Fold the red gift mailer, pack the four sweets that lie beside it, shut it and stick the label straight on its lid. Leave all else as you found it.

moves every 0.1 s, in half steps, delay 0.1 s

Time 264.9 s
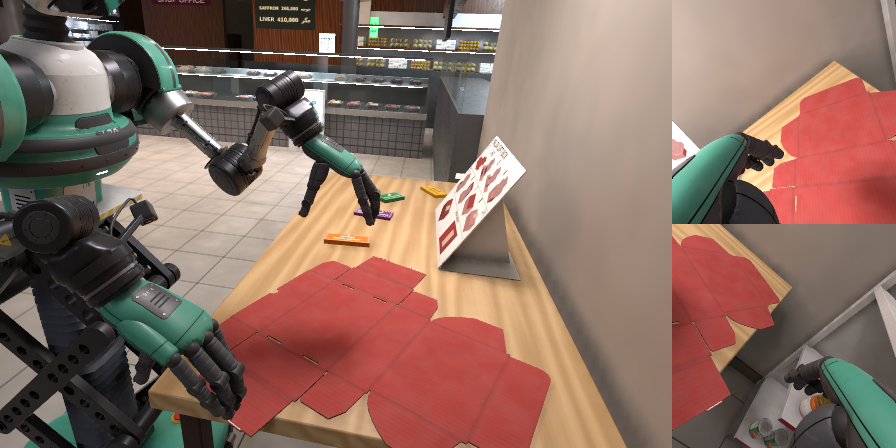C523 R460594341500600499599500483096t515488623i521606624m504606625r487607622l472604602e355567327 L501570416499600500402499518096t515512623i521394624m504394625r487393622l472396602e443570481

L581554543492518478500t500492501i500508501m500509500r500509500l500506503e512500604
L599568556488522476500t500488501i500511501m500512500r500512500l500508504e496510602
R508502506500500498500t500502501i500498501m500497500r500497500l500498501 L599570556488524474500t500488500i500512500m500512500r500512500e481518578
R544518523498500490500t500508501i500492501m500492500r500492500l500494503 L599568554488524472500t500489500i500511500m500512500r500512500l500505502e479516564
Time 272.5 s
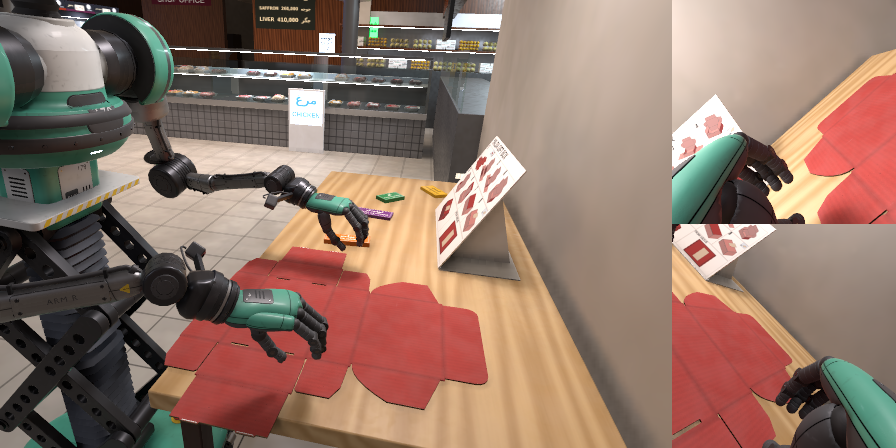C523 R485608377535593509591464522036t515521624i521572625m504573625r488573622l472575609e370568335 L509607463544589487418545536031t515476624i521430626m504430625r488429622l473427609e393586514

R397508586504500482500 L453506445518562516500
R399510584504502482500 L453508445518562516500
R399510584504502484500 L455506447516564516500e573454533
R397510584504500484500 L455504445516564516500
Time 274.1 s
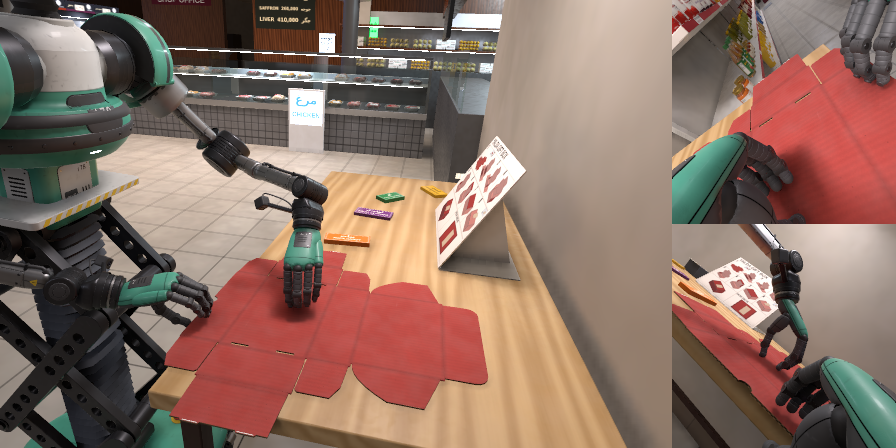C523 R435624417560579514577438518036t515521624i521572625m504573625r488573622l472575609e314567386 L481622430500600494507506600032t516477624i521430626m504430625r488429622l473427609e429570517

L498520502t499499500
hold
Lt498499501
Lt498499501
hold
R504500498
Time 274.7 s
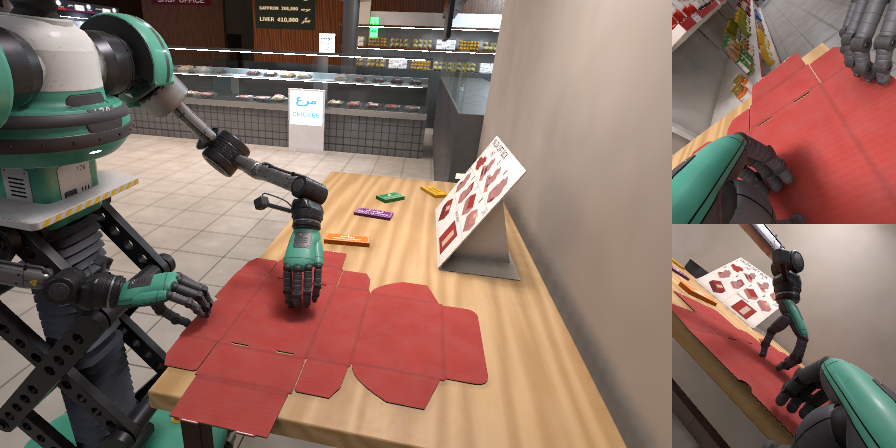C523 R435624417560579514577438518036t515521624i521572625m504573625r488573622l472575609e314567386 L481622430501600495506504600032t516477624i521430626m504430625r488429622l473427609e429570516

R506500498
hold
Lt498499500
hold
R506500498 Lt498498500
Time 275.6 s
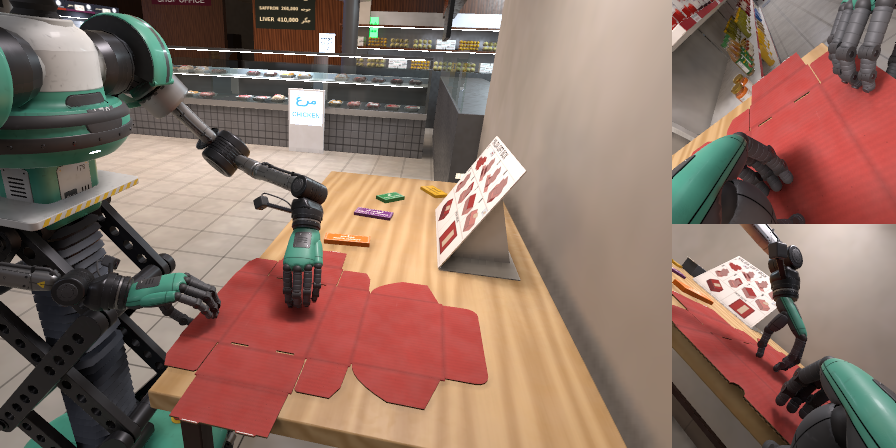C523 R440624416560579514577439518036t515521624i521572625m504573625r488573622l472575609e316570384 L481622430501600496506504600031t515476625i521430626m504430625r488429622l473427609e429570517

R526468494500502502500t500506499i500497499m500499500
R516444496500506504500t500512498i500495499m500498500r500494500l500495500
R520436496500512506500t501520495i500491498m500496499r500495500 Lt498499499
R530438496498516508500t501520495m500496499
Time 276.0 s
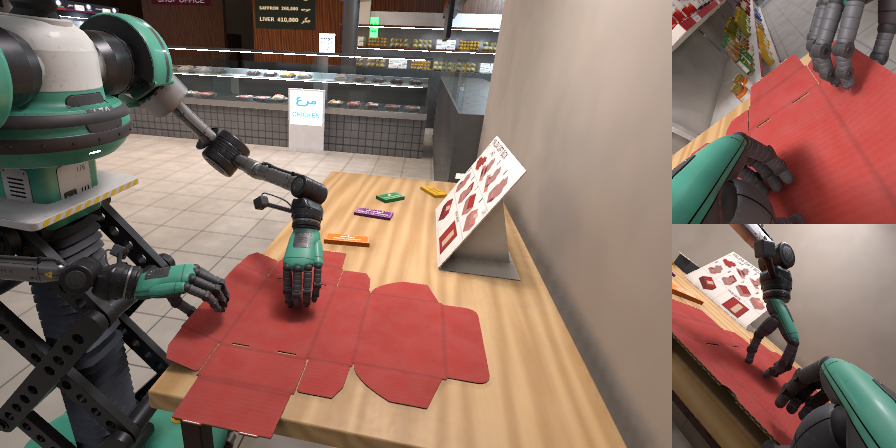C523 R444617415558580512579440516031t515524624i521568624m504571625r488569622l472572609e319572382 L481622430501600496506504600031t514476625i521430626m504430625r488429622l473427609e429570516

R542448493498518512500t502522494i500492498m500496499
R550456491498518512500t502513497i500498500m500499500 Lt499501500
R554468489498516514500i500498500m500497500r500496500l500496500e550534529 Lt501503501
R558478489500516514500t500490503i500507503m500500502r500498500l500498500e564538513 Lt502504501
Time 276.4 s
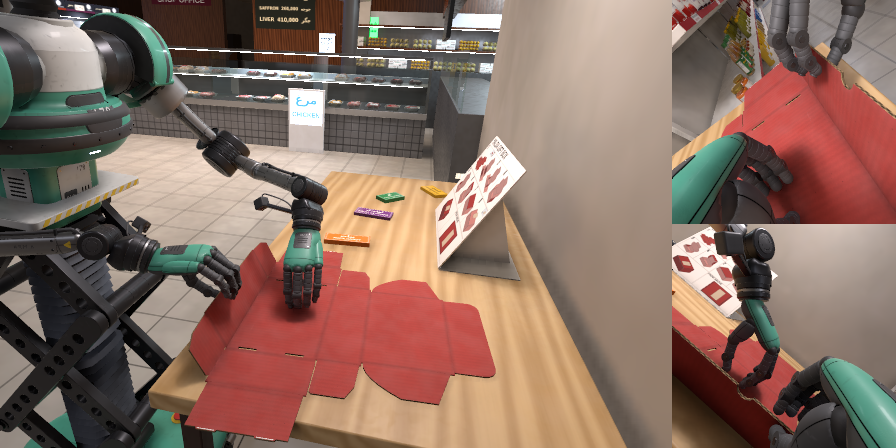C523 R452608413552585504585447506013t515536622i521560623m504568624r488567622l472570609e323575389 L482622430501600495507505600027t512472623i521430626m504430625r488429622l473427609e429570516

R562488487500516514500t499489503i500507502m500500501r500501500l500501500e572540501 Lt503505502
R562500487500514512500t499490502r500503500e574536497 Lt504506502
R560512487500512510500t499496501e570530491 Lt504507502
R552518489500510506500t499500500e558522491 Lt505507502
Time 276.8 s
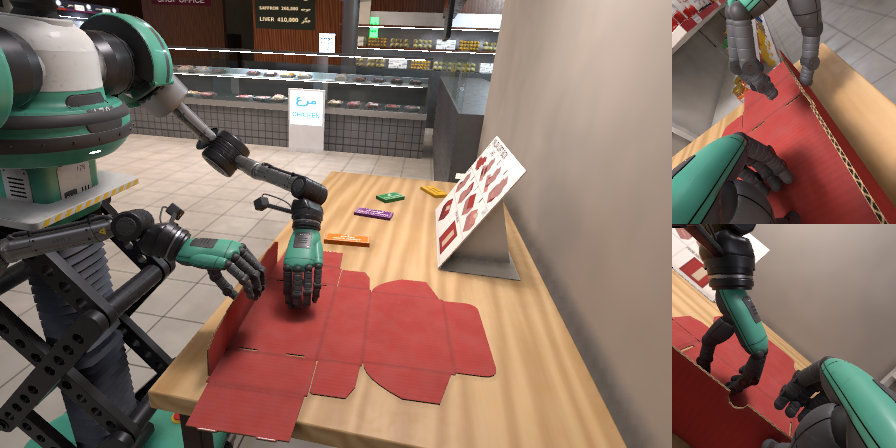C523 R464606410544590499590456497031t516521625i521567625m504567625r488567622l472569609e337583390 L482622430501600495507505600028t512473623i521430626m504430625r488429622l473427609e429570516

R530514492t499503500e534510493 Lt505508502
R512508496498502502500t498505499 Lt506508502
Rt498505499 Lt506509502
Rt498506499
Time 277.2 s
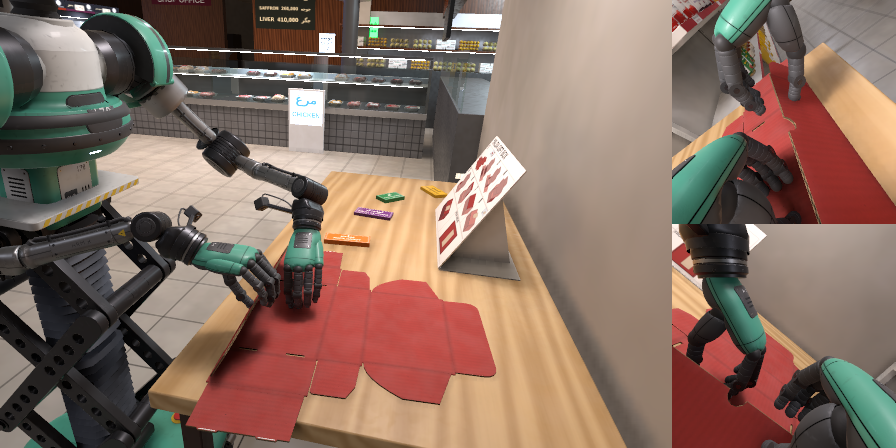C523 R469608409542591497591458494031t516521625i521567625m504567625r488568622l472570609e345586389 L482622430501600495507505600028t513473624i521430626m504430625r488429622l473427609e429570516

R498500496500500502500t499504499i500497500m500496500r500496500l500496500 Lt507510502
R482494490500496510500i500496500m500495500r500495500l500495500e499500460 Lt507511502
R468492488500494520500i500496500m500495500r500495500l500495500e505500436 Lt507511502
R462502493502498530500t499501500i500496500m500495500r500494500l500495500e517502446 Lt508512502
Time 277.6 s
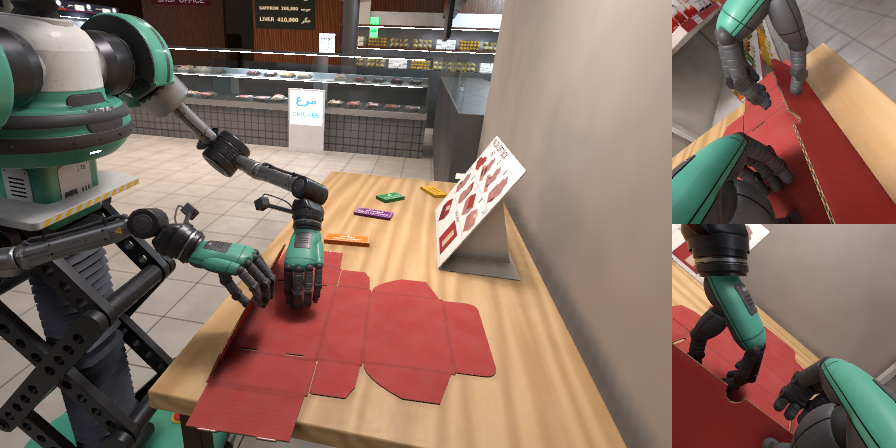C523 R466607408537593498593463495025t516523624i521564625m504563625r488564622l472566609e345586386 L482622430501600495507505600028t514474624i521430626m504430625r488429622l473427609e429570516

R468510501503502538500i500496500m500496500e537506459
R482514504501498548500t499502500m500499500l501497500e571512461 Lt508512502
R496514504501494554500t500511498i500497499m500499499r500497500l501497500e601510460
R500516502503492558500t502522494i500492497m500497498e612504470
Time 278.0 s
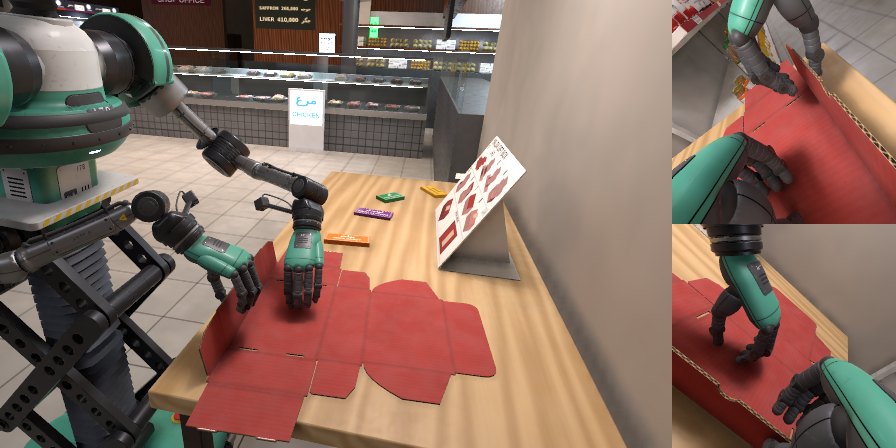C523 R459610408509600499600491496021t515523625i521560625m504559625r488559622l472561609e353587376 L482622430501600495507505600030t514475624i521430626m504430625r488429622l473427609e429570516

R500512502503494554500t502521494e602496474 Lt509512502
R500504500501496532500t503524491i499491496m500495498e562494483 Lt508512502
Rt502518492i499493497m500496498 Lt508512502
R500500502t502519492i499488495m500494498r500497500l500497500 Lt508513502
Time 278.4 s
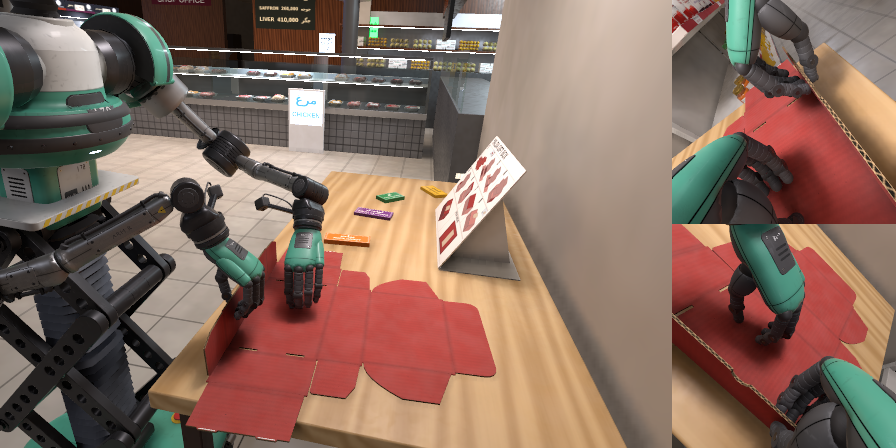C523 R457612408480598500598520499000t516540621i521555623m504555623r488557622l473559609e372587371 L482622430501600495507505600030t515475624i521430626m504430625r488429622l473427609e429570516

R502502502i500486495m500494499r500496500l500496500
R502510502t502518492i500485494r500496500l500496500
R500518502t502520491i499485494m501493498r500496500l500496500 L494510510t503501501i500506500m500504500r500504500l500504500
Rt502522490l500497500 L496474516t501495500i500507500m500505500r500505500l500505500
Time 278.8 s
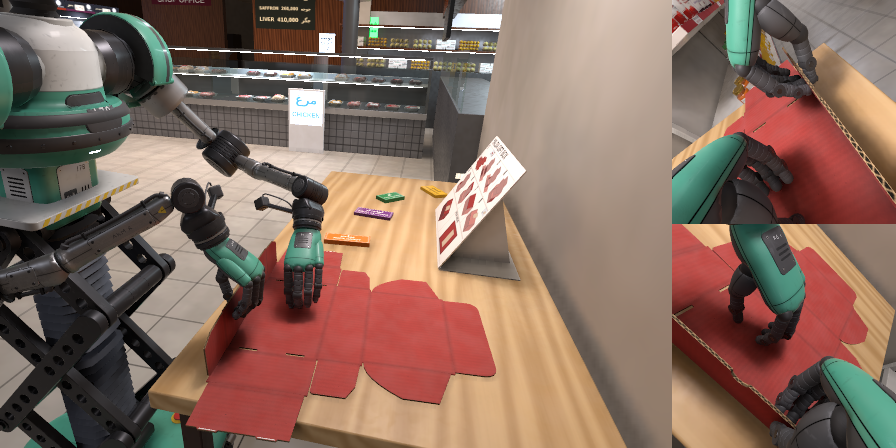C523 R458612408480598500598520499000t516540621i522553623m504552623r488553622l473555609e372587371 L482622430501600495507505600031t515476625i521430626m504430625r488429622l473428609e429570516

Ri498487495m500496499 L498434526500492502500t499493499i500507499m500505500r500505500l500505500
R498514500 L499402544502472500500t498491499i500507499m500505500r500505500l500505500
L485404564506458502500i500506500m500505500r500505500l500505500
L461424577506462502500t500495500m500505500r500505500l500505500
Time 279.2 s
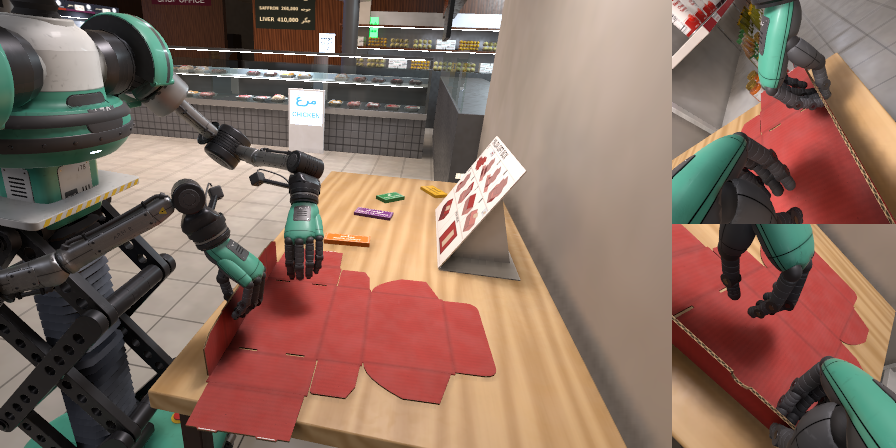C523 R458612408480598500598520499000t516538622i519552623m504551623r488550622l473553609e372587371 L481607437501600497494503600015t515469625i521440625m504437625r488436622l472434609e428567524

L439446585504474502500t500495500i500504500m500505500r500505500l500505500
L423466591502488502500t500495500m500505500r500505500l500505500
L409482587t500495499i500504499m500501500r500504500
L397500576t500499500i500501500m500501500r500501500l500501500
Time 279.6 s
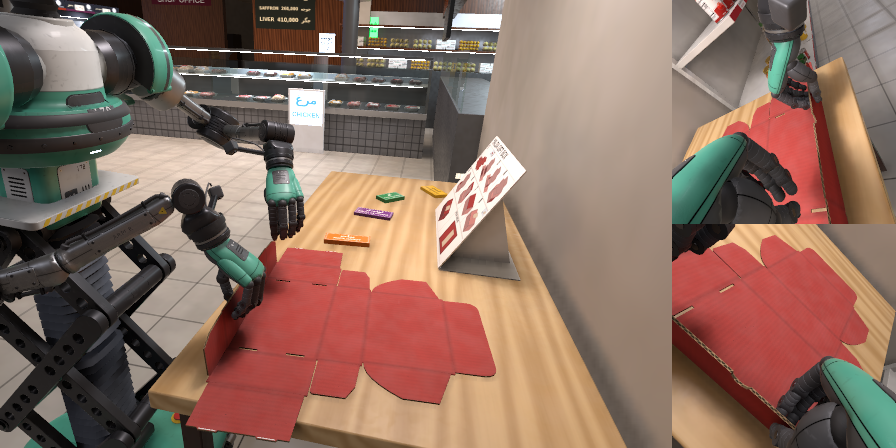C523 R458612408480598500598520499000t515538622i519552623m504551623r488550622l473552609e372587371 L467596456501600499478501598004t515463625i521444625m504443625r487443622l472441609e417559544

L403510555i500499500m500501500r500501500
L440508527t499500500i500499500m500502500l500501500
L480504506l500501500
Rt502525489m501497499 Lt500499500
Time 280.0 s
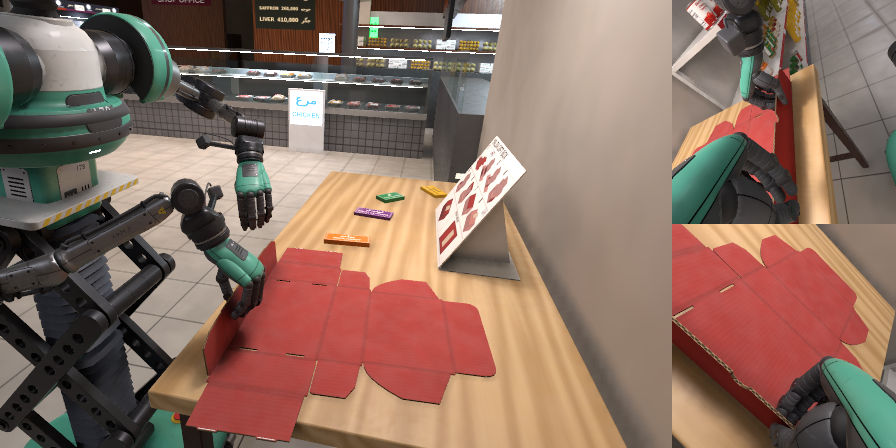C523 R458612408481598500598519499000t515538622i519552623m504551623r488550622l473552609e372587371 L451597465501600499478501598003t515462624i521445625m504444625r488444622l472442609e404541560

hold
hold
L498542492
L498578486
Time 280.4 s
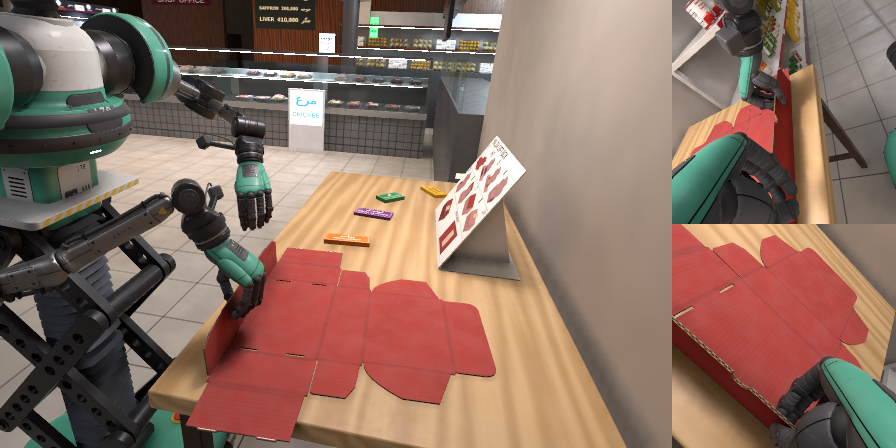C523 R458612408480598500598520499000t515539622i519552623m504551623r488550622l473552609e372587371 L451598465501600499478501598002t515461624i521445625m504445625r488444622l472442609e404541560

L508572496
L522544510
L540520517
L554506517
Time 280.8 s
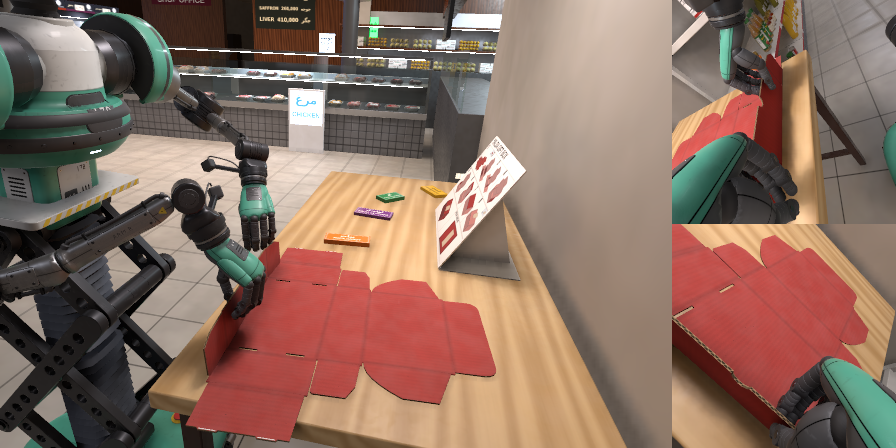C523 R458612408481598500598519499000t515539622i519552623m504551623r488550622l473552609e372587371 L453611465500600499478501598002t515461624i521445625m504445625r488444622l473443609e403549557

L564498505l499499500
R496516500500500504500 L566496491
L560496475
L551496463
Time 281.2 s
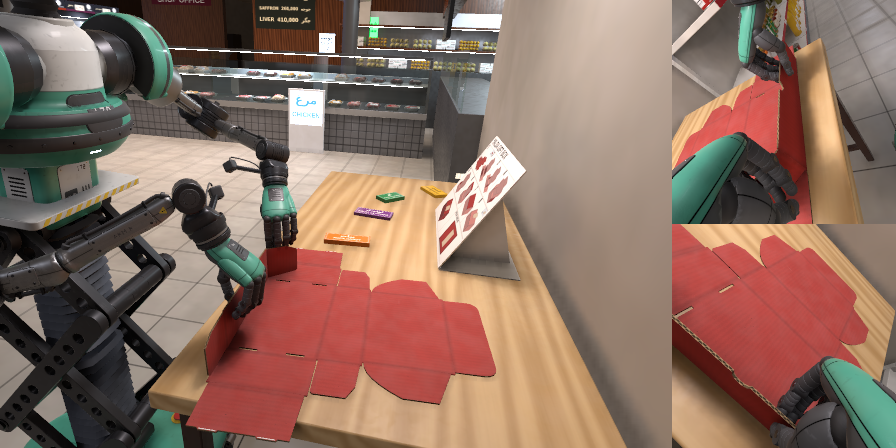C523 R458612408480598500598520499000t515539622i519552623m504551624r488550622l473552609e372587371 L466611466500600499478501598001t515462624i521445625m504446625r488445622l472442609e407554553

L543498451
L533498443m500498500
L519498438
L505498436m500499500
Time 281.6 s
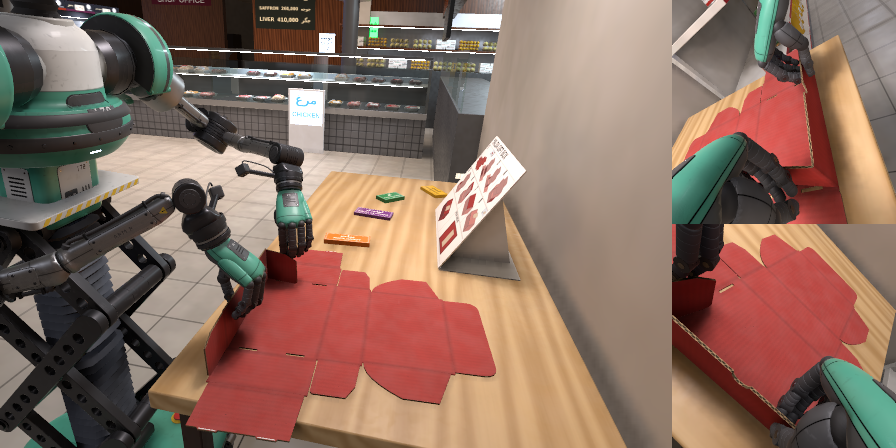C523 R458612408480598500598520499000t515539622i519552623m504551624r488550622l473552609e372587371 L474610455500600499478501598001t515462624i521446625m504445625r488444622l472442609e415562543

L487500440
L471502446i500498501
L463502457
L460502469
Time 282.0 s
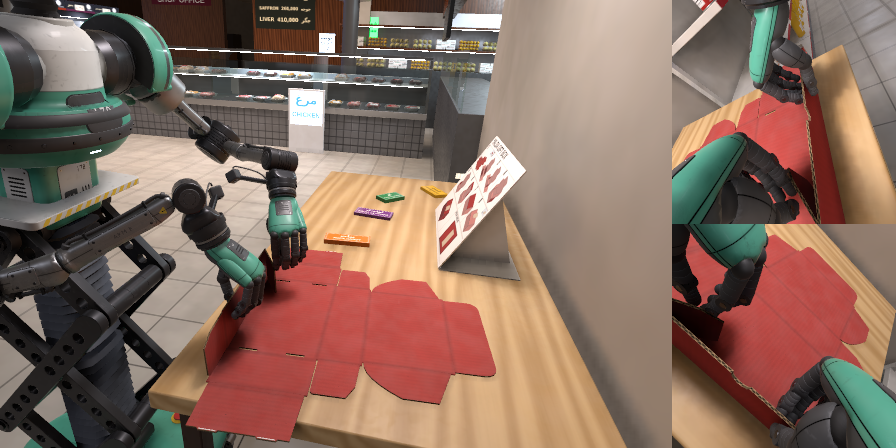C523 R458612408480598500598520499000t515539622i519552623m504551624r488550622l473552609e372587371 L471610443500600500478501598002t515462624i521445625m504444625r488444622l472442609e419567535

L464502481
L474498488t500503500i500497500m500498500r500497500l500497500
L496482496t501510500i500490500m500492500r500492500l500492500
R500514498 L520460504t501517499i500487499m500488500r500489500l500489500
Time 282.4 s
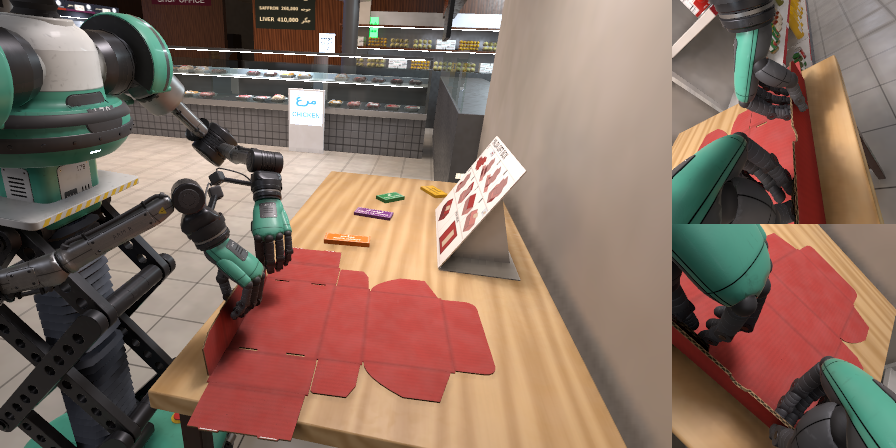C523 R457612408480598500598520499000t515538623i519551623m504551623r488550622l473552609e372587371 L464610439501600500478501598005t514463624i521443625m504443625r488443622l472440609e417568534

L544434523t501521499i500480499m500484500r500486500l498485500
L557424543t501517499i500488500m500488500l500488500
L571438555492498498500t500506500i500494500r500492500
Rt503526488i501490496 L583460559480496496500t500499501i500500501
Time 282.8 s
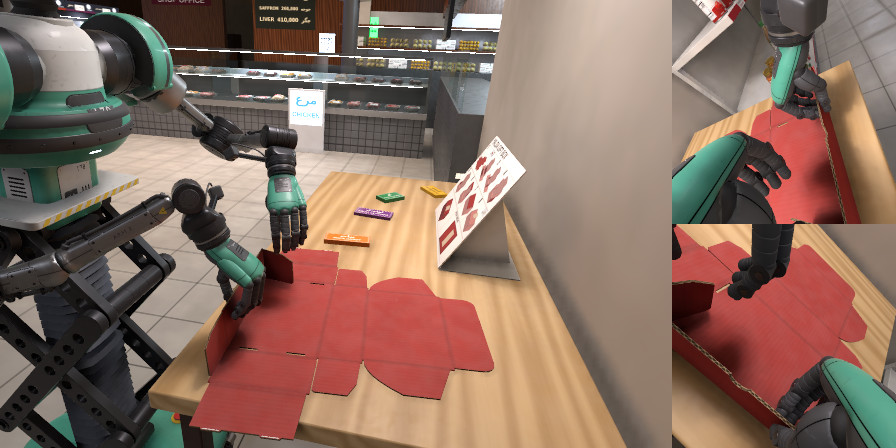C523 R458612408480598500598520499000t515538623i519551623m504551623r488550622l473552609e372587371 L473596445501600499478502598045t515485624i521424625m504426625r488428622l472424609e421564536

L593486561470494492500
L601504560464494491500t500497500i500501500
L605514560460494489500
Rt502526487i499491496 L607516558460492489500
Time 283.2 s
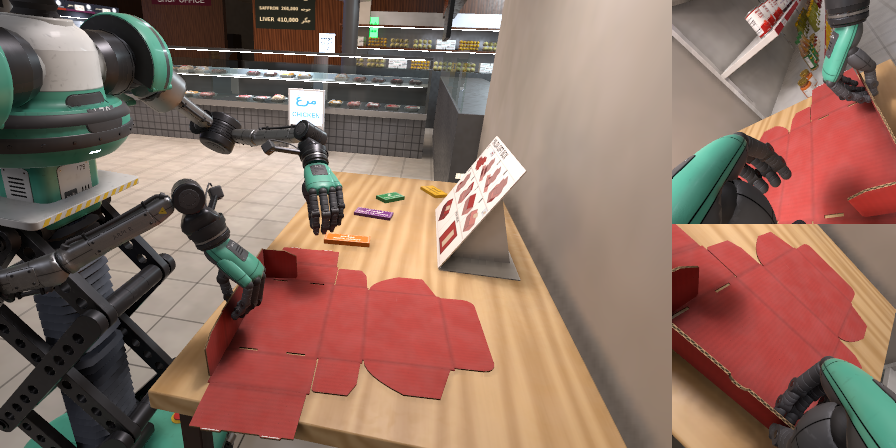C523 R458612408480598500598520499000t516538623i521551623m504551623r488550622l473552609e372587371 L493593457507597476475525594042t515482624i521425625m504425625r487425622l472422609e420561540

R498514500 L601524552460492489500
L591538541462490489500
L572568517466486489500
L552592495472484488500
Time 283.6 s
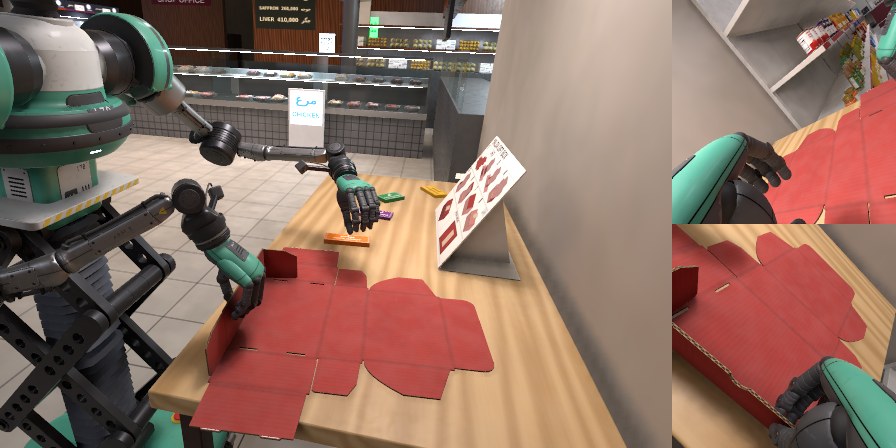C523 R458612408480598500598520499000t516539622i521552623m504551623r488550622l473552609e372587371 L514599466517585449472553580041t515481624i521425625m504425625r487425622l472422609e422567532

L526598486486488492500
L508582488
L500546494
L500516498
